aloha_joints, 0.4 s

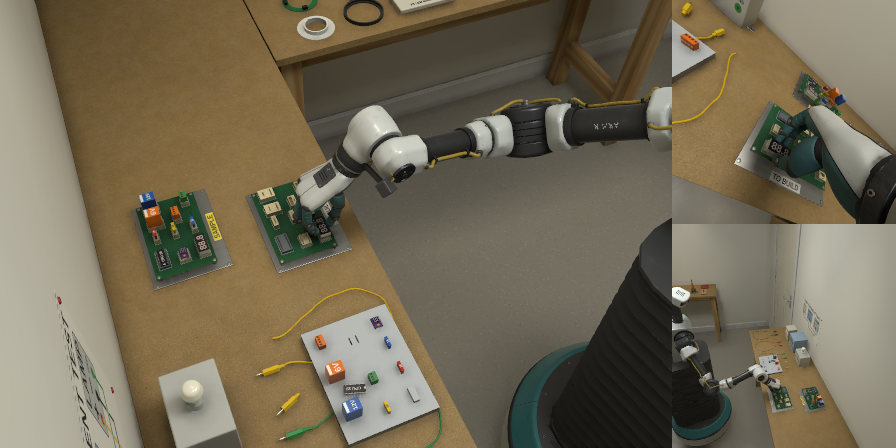R joints 24 51 89 42 -71 11, 527 -543 42, 0 -2 -100, 98 -21 0, 15, tips 15 31 124, 24 61 125, 7 61 125, -10 43 56, -22 42 51. Torso joints 278. Base. Camera 953 172 1140, -33 -51 -80, -84 55 -1
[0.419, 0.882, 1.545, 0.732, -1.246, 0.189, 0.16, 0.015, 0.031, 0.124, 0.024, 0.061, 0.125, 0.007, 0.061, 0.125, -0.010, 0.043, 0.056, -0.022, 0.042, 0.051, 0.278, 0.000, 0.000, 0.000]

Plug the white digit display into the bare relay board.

[0.413, 0.871, 1.538, 0.723, -1.235, 0.184, 0.00, 0.017, 0.046, 0.120, 0.023, 0.053, 0.123, 0.006, 0.054, 0.122, -0.010, 0.043, 0.056, -0.021, 0.041, 0.051, 0.278, 0.000, 0.000, 0.000]
